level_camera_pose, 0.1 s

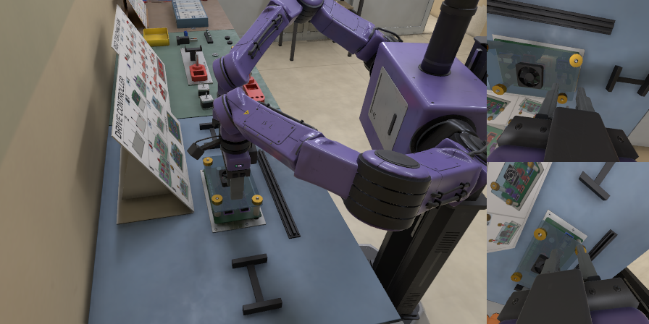R -19 584 781, -1 100 0, 54 1 84, 36. L -4 585 609, 1 100 0, 19 0 -98, 36. Base. Camera 696, 2 64 77, 100 -3 0
R495646445499600500554501584036 L499646402501600500519500402036 B500500500

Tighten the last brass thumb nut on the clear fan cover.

R502648448500600500516500599036 L489648402500600501555501417036
